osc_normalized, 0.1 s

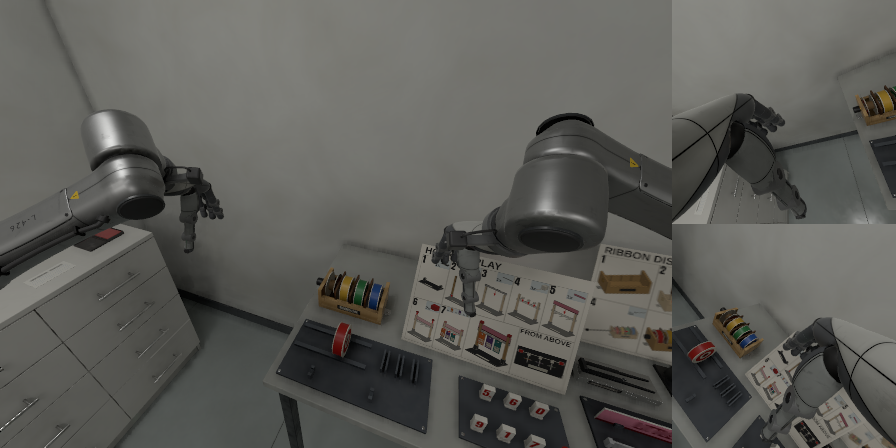R 486 -201 406, 0 0 -100, 100 0 0, 104, tips 9 -10 133, 25 112 135, 7 113 135, -11 113 131. L 615 275 428, 0 0 -100, -100 0 0, 104, tips 9 10 133, 25 -112 135, 6 -113 135, -11 -113 131. Base. Head 0 33. Camera 139 1 744, 84 0 -54, 0 -100 0

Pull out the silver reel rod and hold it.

[0.002, -0.002, -0.001, 0.000, 0.000, 0.000, -1.00, 0.000, 0.000, 0.000, 0.000, 0.000, 0.000, 0.000, 0.000, 0.000, 0.000, 0.000, 0.000, 0.002, -0.002, -0.001, 0.000, 0.000, 0.000, -1.00, 0.000, 0.000, 0.000, 0.000, 0.000, 0.000, 0.000, 0.000, 0.000, 0.000, 0.000, 0.000, 0.125, -0.028, 0.023, 0.000, 0.000]
